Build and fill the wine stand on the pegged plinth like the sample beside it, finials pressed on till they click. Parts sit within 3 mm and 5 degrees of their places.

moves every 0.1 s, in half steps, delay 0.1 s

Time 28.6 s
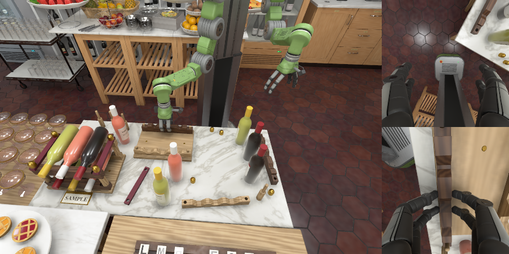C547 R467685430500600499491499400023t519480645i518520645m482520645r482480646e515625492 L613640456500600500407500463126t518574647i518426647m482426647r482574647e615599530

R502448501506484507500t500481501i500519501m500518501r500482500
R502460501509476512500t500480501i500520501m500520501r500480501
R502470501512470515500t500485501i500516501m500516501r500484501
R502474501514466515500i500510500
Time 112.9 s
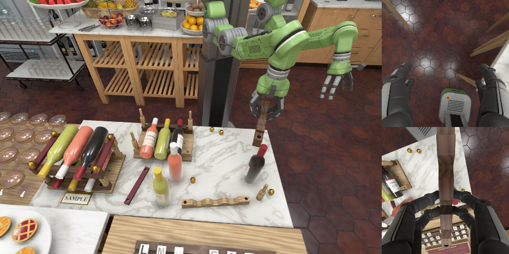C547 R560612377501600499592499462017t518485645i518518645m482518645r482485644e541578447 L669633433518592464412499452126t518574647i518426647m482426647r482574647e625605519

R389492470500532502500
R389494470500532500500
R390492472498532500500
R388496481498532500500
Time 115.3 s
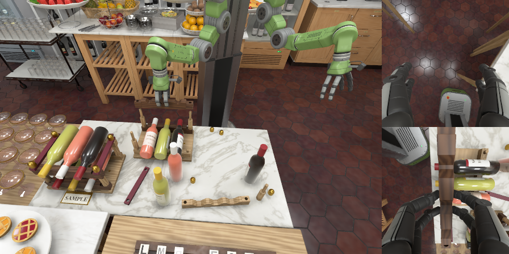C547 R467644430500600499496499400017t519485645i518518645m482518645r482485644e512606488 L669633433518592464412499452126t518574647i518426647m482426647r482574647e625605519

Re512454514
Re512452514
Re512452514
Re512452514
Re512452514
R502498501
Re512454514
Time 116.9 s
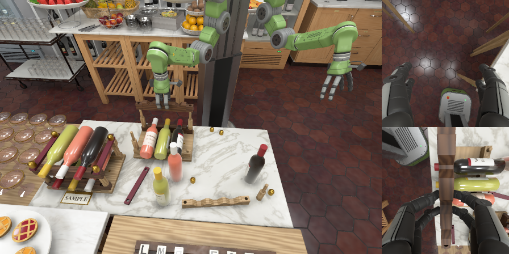C547 R468647430500600499494499400017t519485645i518518645m482518645r482485644e512609488 L669633433518592464412499452126t518574647i518426647m482426647r482574647e625605519

R500504502e500498500
R500506502e500504500
R500506502e500504500
R501506504e500504502
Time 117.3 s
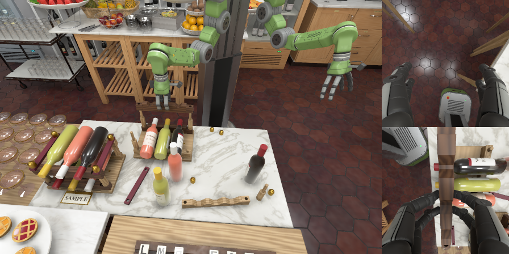C547 R467649430500600499494499400017t519485645i518518645m482518645r482485644e513609489 L669633433518592464412499452126t518574647i518426647m482426647r482574647e625605519

R501508504e500502502
R501506504
R500502502
hold
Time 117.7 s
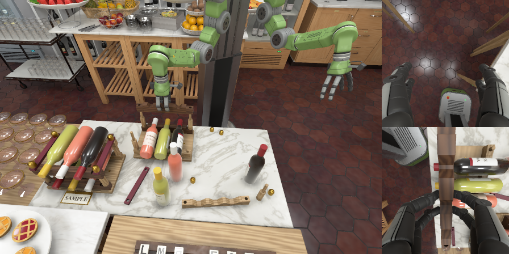C547 R467650431500600499494499400017t519485645i518518645m482518645r482485644e513610489 L669633433518592464412499452126t518574647i518426647m482426647r482574647e625605519

hold
hold
R501512504
R501526504
R500532502
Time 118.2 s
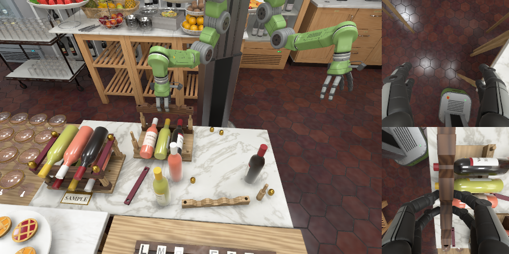C547 R468652431500600499494499400017t519485645i518518645m482518645r482485644e513611489 L669633433518592464412499452126t518574647i518426647m482426647r482574647e625605519

R500532502t499526486i500459474m500461477r500539474
R500532502500500500500
R501530504
R500522502
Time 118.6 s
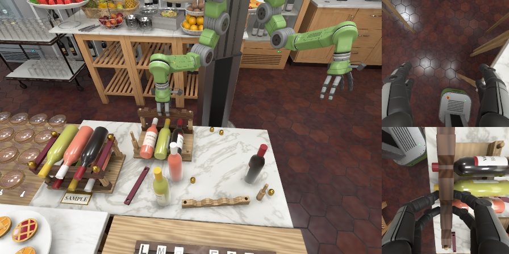C547 R467660430500600500494500400017t518485645i518518645m482518645r482485644e514614490 L669633433518592464412499452126t518574647i518426647m482426647r482574647e625605519

R501516504500500500500
hold
hold
hold
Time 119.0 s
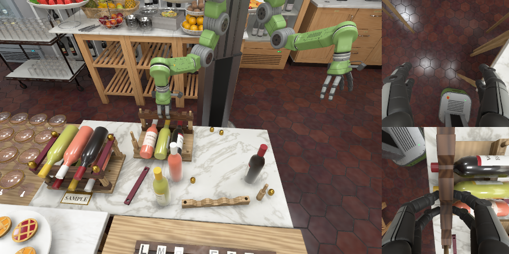C547 R468663431500600500494500400017t518485645i518518645m482518645r482485644e514615490 L669633433518592464412499452126t518574647i518426647m482426647r482574647e625605519

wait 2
R499500502t500514494i500477490m500478491r500522490
Rt500499500i500499500m500499500r500501500
R500498502i500501500m500501500r500499500
Rt500499500i500501500m500501500r500499500
Rt500499500i500501500m500501500r500499500
Rt500498500i500501500m500501500r500499500
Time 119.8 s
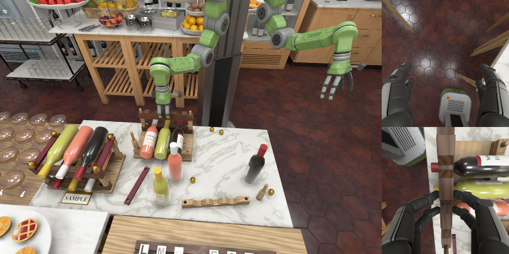C547 R468662431500600500494500400022t518483646i518521646m482520646r482482645e514615490 L669633433518592464412499452126t518574647i518426647m482426647r482574647e625605519

Ri500501500m500501500
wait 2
Rt500499500i500499500r500499500
Rt500497500i500501500m500501500r500497500
Rt500497501i500501501m500502501r500497501
hold
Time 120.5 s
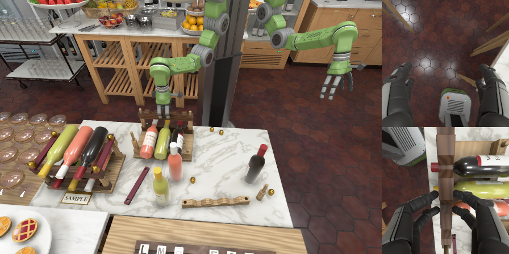C547 R468662431500600500494500400027t518479646i518522646m482522646r482480645e514615490 L669633433518592464412499452126t518574647i518426647m482426647r482574647e625605519

R500492502t500498500r500498501 L499492504500496502500
R500480502t500499500i500501500 L497478511501490506500
R500464502 L494462516502482508500
R500452502 L491454521503476512500
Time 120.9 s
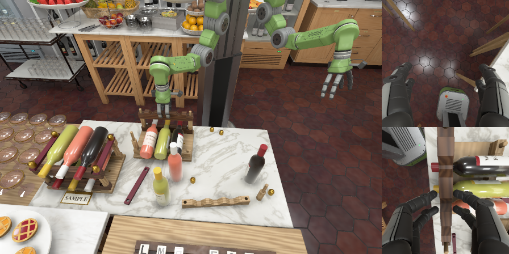C547 R468660431500600500494500400030t518477646i518523647m482523647r482478646e514615490 L668630434518592466415497448126t518574647i518426647m482426647r482574647e625604518

R500448502 L491450521504472516500
R501454504 L491450521506470515500
R500462502r500499500 L492454518505472513500
R500472502 L492458518505476511500
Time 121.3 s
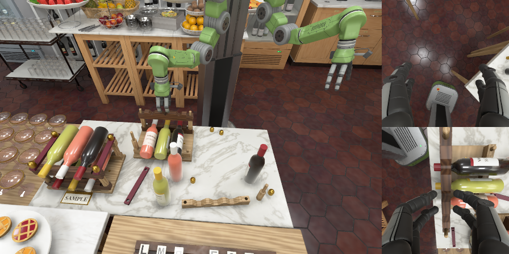C547 R468650431500600500494500400031t518477646i518524646m482523647r482477646e513611489 L666620438515595472427491432126t518574647i518426647m482426647r482574647e626599516

R500484502 L494464516502480510500
R499492502 L495472514502486508500
L498482509501492506500
hold
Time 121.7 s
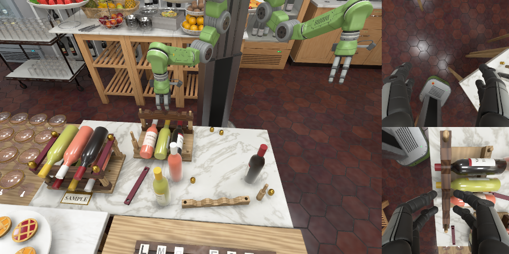C547 R467648431500600500494500400031t518477646i518524646m482523647r482477646e513609489 L665614441513596475437488423126t518574647i518426647m482426647r482574647e627593515

hold
hold
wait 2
L501500506
hold
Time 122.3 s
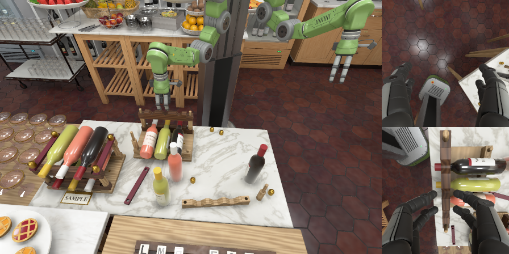C547 R467647431500600500494500400031t518477646i518524646m482523647r482477646e512609488 L665613441512596475438488423126t518574647i518426647m482426647r482574647e627592515

hold
hold
B501498499
B503494496
B505486492
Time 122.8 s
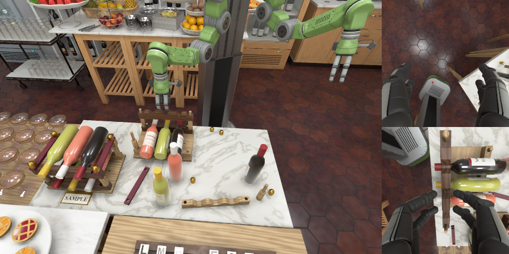C547 R467647431500600500494500400031t518477646i518524646m482523647r482477646e512609488 L665613441512596475438488423126t518574647i518426647m482426647r482574647e627593515

R498502499 B508478488
L493498498 B512470483
L491498496501500498500 B515463479
L493498496 B517456475
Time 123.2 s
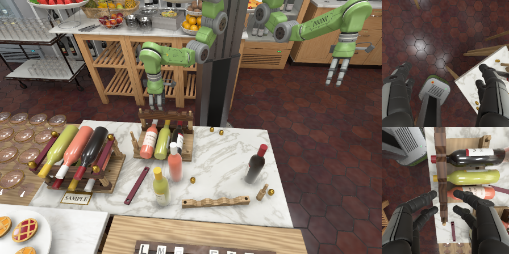C547 R459647428500600500491499400031t518477646i518524646m482523647r482477646e504609484 L656613433511596475435488425126t518574647i518426647m482426647r482574647e620593507

B519450473
B520446470
B521442467
B523438465
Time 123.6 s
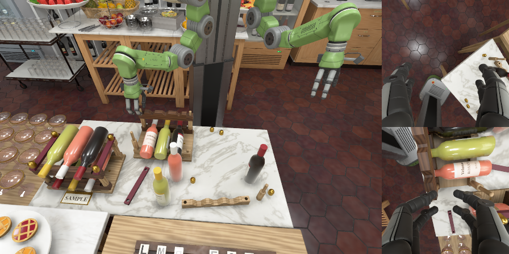C547 R434648422500600500483500401031t518477646i518524646m482523647r482477646e485609475 L632613411510596475430489430126t518574647i518426647m482426647r482574647e602592489

B524436464
B525434463
B525433462
B525433462
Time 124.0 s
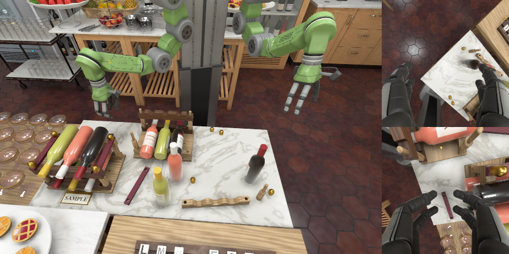C547 R401647418500600500473500404031t518477646i518524646m482523647r482477646e457609465 L597613386507596474423489438126t518574647i518426647m482426647r482574647e575592467

B524434462
B523436464
B522439466
B521444468
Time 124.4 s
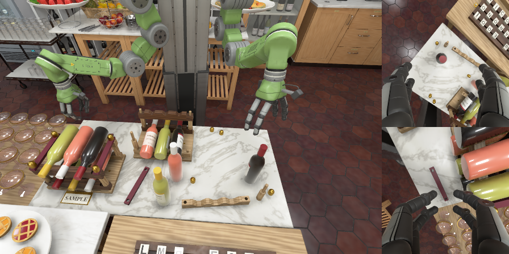C547 R367648417500600500463500407031t518477646i518524646m482523647r482477646e428609458 L558613364504596473416489446126t518574647i518426647m482426647r482574647e545592447

B519449471
B518454474
B516460478
B513467481
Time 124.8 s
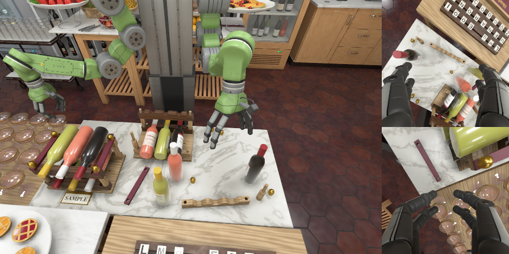C547 R340648419500600500455500410031t518477646i518524646m482523647r482477646e404609454 L525613350502596473412489453126t518574647i518426647m482426647r482574647e520592434

B510474485
B507481489
B504489494
hold
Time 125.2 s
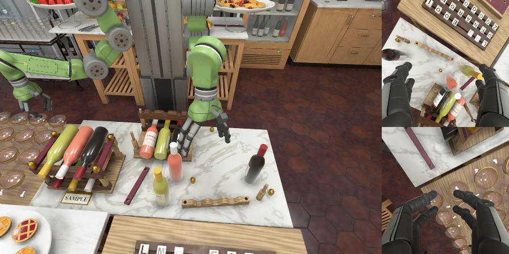C547 R325648420500600500451500413031t518477646i518524646m482523647r482477646e392609453 L507613344501596473410489458126t518574647i518426647m482426647r482574647e506592427

hold
hold
hold
R498500500
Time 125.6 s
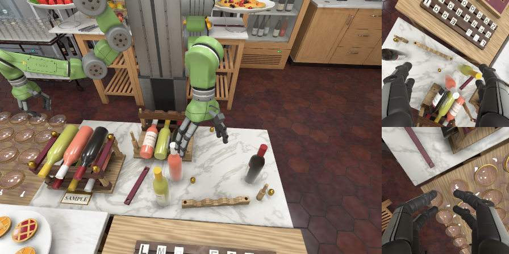C547 R325647421500600500451500413031t518477646i518524646m482523647r482477646e391609453 L507613344501596473410489458126t518574647i518426647m482426647r482574647e505592427

hold
hold
hold
hold
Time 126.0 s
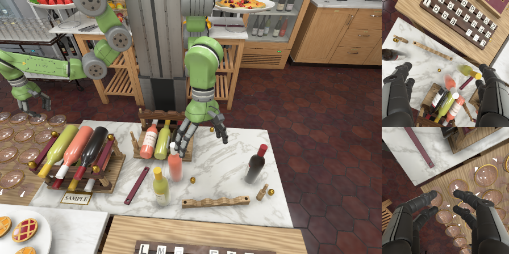C547 R324648421500600500451500413031t518477646i518524646m482523647r482477646e390609453 L506613343501596473410489458126t518574647i518426647m482426647r482574647e505592427

hold
L516510500500492502500t500498500i500502500m500502500r500498500
L530522496503482503500t500493500i500507500m500507500r500493500
L544534495503472503500t500488500i500512500m500512500r500488500
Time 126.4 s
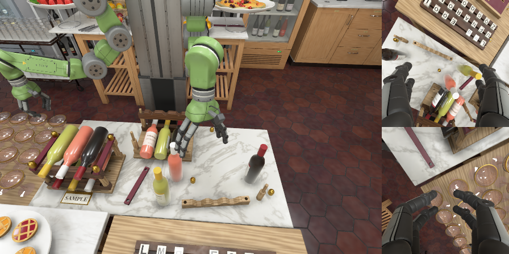C547 R325647421500600500451500413031t518477646i518524646m482523647r482477646e390609453 L507614343501596473411488456126t518574647i518426647m482426647r482574647e505593427

L552540493503464505500t500489500i500511500m500511500r500489500
L554540493503460505500t500491500i500511500m500511500r500489500
L552538493503460505500t500494500i500511500m500511500r500489500
L548536496503462505500t500496500i500511500m500511500r500489500
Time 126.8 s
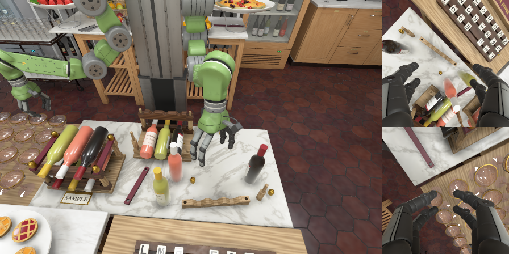C547 R324648421500600500451500413031t518477646i518524646m482523647r482477646e390609453 L517622342503597476424487436104t518560647i518440647m482440647r482560647e508597425

L547536496503462505500t500495500i500511500m500511500r500489500
L544534495505460505500t500493500i500511500m500511500r500489500
L544532495505460505500t500492500i500511500m500511500r500489500
L544532493503460503500t500491500i500512500m500512500r500488500
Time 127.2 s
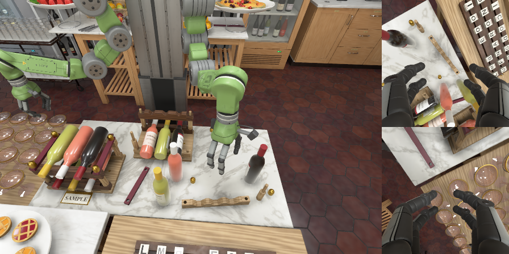C547 R325647421500600500451500413031t518477646i518524646m482523647r482477646e390609453 L527629340505598481445487417084t518553647i518453647m482453647r482547647e510599422

L544532493503462503500t500491500i500512500m500512500r500488500
L542532495503462505500t500491500i500512500m500512500r500488500
L542530495503460505500t500492500i500505500m500505500r500495500
L542532495503460505500t500489500i500506500m500506500r500494500
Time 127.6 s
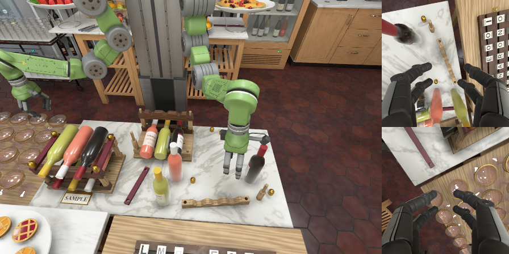C547 R324647421500600500451500413031t518477646i518524646m482523647r482477646e390609453 L536636339507599486471488405059t518542647i518467647m482467647r482533647e513601418

L542532495503462505500t500488500
L542532495503462505500t500496499i500508498m500508498r500492498
L544530495503462505500t500484495i500525491m500525491r500475491
L544532495503460505500t500498500i500502500m500502500r500498500
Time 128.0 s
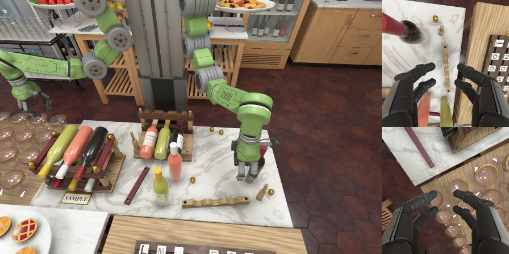C547 R325647421500600500451500413031t518477646i518524646m482523647r482477646e390609453 L544643338506599491499491400040t518530647i518473647m482473647r482527647e517602414

L544534495503462505500t500487497i500513496m500513496r500487496
L546534494505462503500t500504502i500487504m500487504r500513504
L548534494503462503500
L550536493503460505500
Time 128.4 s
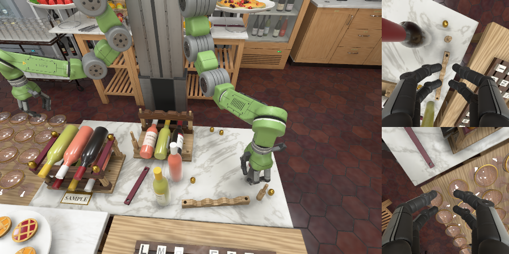C547 R325647421500600500451500413031t518477646i518524646m482523647r482477646e390609453 L553650336504600495527495404019t518520645i518485644m482485644r482515644e522602409

L550538493503462505500
L546534494503466503500
L540530496502472501500
L532522498500480502500
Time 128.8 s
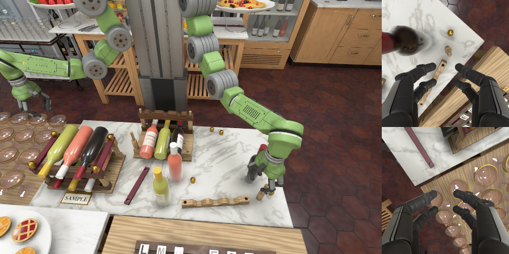C547 R325647421500600500451500413031t518477646i518524646m482523647r482477646e390609453 L563658335501600499552499414036t518526646i518474646m482474646r482526646e528601404

L522516498500486502500
L511506501
L502500501
hold
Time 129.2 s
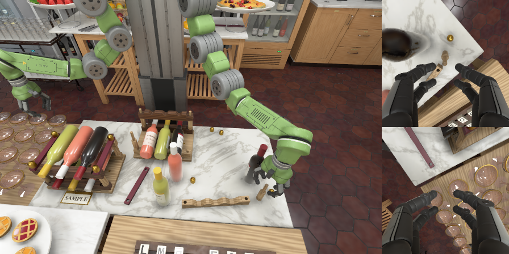C547 R325647421500600500451500413031t518477646i518524646m482523647r482477646e390609453 L568662334499600501561501421036t518526646i518474646m482474646r482526646e532599402

hold
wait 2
L498498500
hold
hold
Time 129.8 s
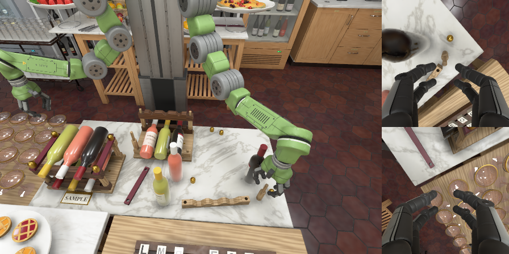C547 R325647421500600500451500413031t518477646i518524646m482523647r482477646e390609453 L568662334500600500561500420037t518526646i518474646m482474646r482526646e532599402

L499498502
hold
L499500502
L499514502
L497530503
L497548503500498500500
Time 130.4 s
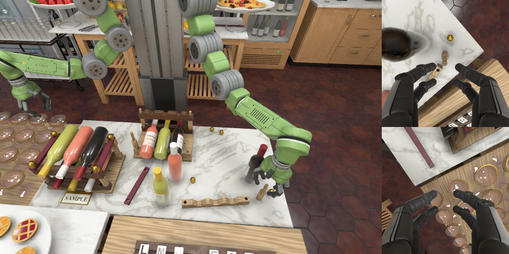C547 R325647421500600500451500413031t518477646i518524646m482523647r482477646e390609453 L568663334500600500560500420037t518526646i518474646m482474646r482526646e532600402

L497560503
L499564502
L499562502498500499500
L500552502
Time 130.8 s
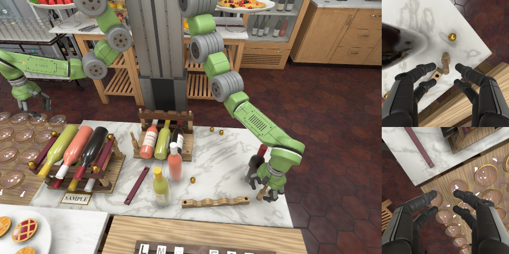C547 R325647421500600500451500413031t518477646i518524646m482523647r482477646e390609453 L567675334500600501561501421037t518526646i518474646m482474646r482526646e532601401

L501540504t500498500i500503500m500503500r500497500
L500526502t500496499i500506499m500506499r500494499
L500514502t500484495i500523492m500523492r500477492
L499506502t500499500i500502500m500502500r500498500
